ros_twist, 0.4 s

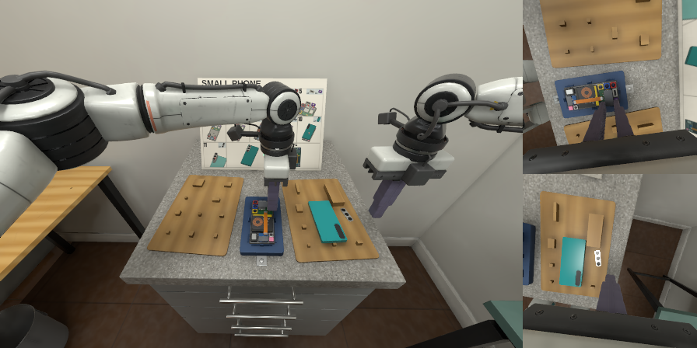R 437 -272 66, -1 0 -100, 4 -100 0, 0. L 485 -29 43, 0 0 -100, 100 -2 0, 18. Base. Head 0 40. Camera 155 0 418, 76 0 -64, 0 -100 0

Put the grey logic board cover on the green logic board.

right_twist: {linear: {x: 0.000, y: 0.000, z: 0.000}, angular: {x: 0.00, y: 0.00, z: 0.00}}
right_gripper: {position: 0.000}
left_twist: {linear: {x: 0.000, y: -0.002, z: -0.008}, angular: {x: 0.00, y: 0.00, z: 0.00}}
left_gripper: {position: 0.017}
cmd_vel: {linear: {x: 0.000, y: 0.000}, angular: {z: 0.000}}
head: {pan: 0.00, tilt: 0.00}
